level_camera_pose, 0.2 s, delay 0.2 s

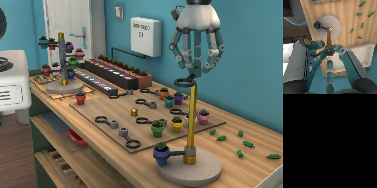R 141 199 800, 3 100 -2, 90 -3 -44, 54, tips 0 -35 146, 20 -4 152, 20 28 146, -20 28 146, -19 -4 152. Camera 504, 0 33 94, 100 0 0
R535550450503600498590497456054t500500500i500500500m500500500r500500500l500500500

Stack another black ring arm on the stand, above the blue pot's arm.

R535555450507600496589492455054t500501500i483502493l518501492
